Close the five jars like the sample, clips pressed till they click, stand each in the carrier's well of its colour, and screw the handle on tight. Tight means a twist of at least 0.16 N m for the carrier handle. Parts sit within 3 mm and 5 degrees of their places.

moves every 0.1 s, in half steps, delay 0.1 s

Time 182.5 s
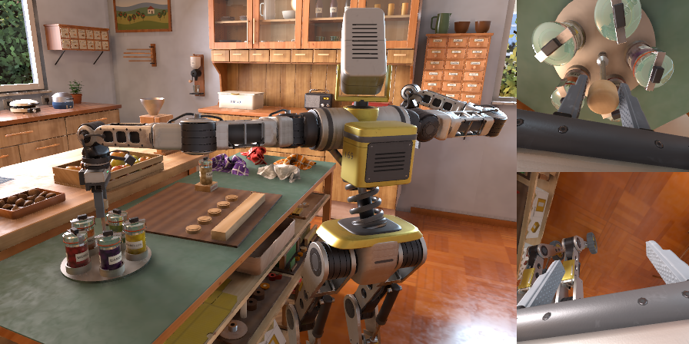C516 R641584632500600500596500528110e695551590 L391602503499600500531500405041e461544485

L500500500500398500500
L500500500500398500500e500502500
L500500500502398500500
L500500500502398500500
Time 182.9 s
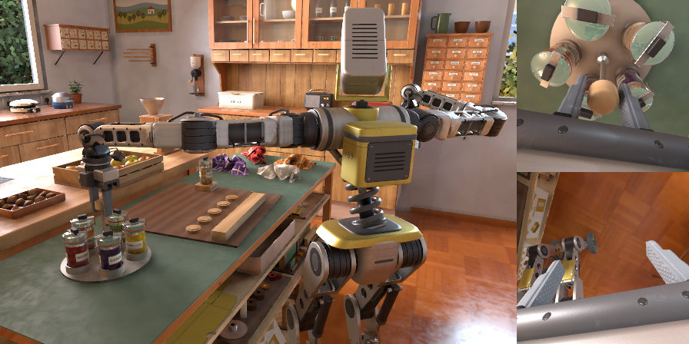C516 R641584632500600500596500528110e695551590 L391602503500600499589500454041e461544485

L500500500500398500500
L500500500500398500500
L500500500500398500500
L500500500500398500500
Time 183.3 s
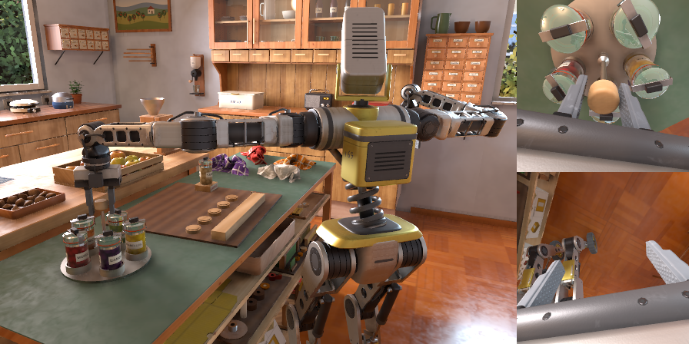C516 R641584632500600500596500528110e695551590 L391602503500600500595500530041e461543485

L500500500500398500500
L500500500500398500500
L500500500500398500500
L500500500500398500500e500504500
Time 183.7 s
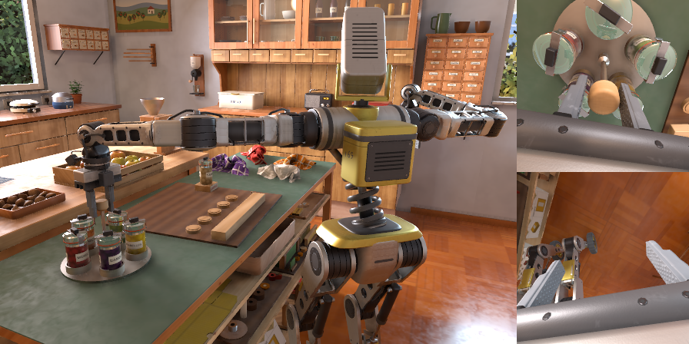C516 R641584632500600500596500528110e695551590 L391602503500600500547500589041e461542485

L500500500500396500500
L500500500500396500500
L500500500500398502500
L500500500500398502500
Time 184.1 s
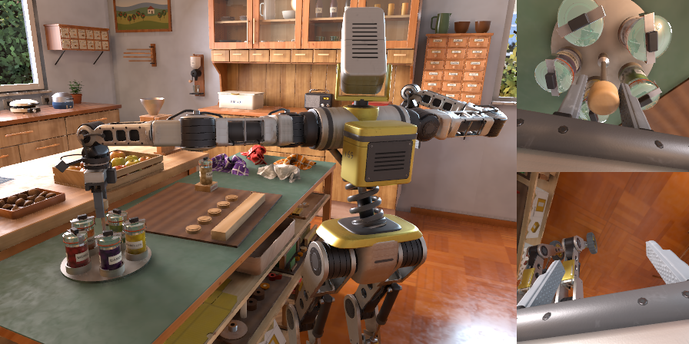C516 R641584632500600500596500528110e695551590 L391602503500600499470501595041e461542485

L500500500502398500500
L500500500502398500500
L500500500500398500500
L500500500500398500500
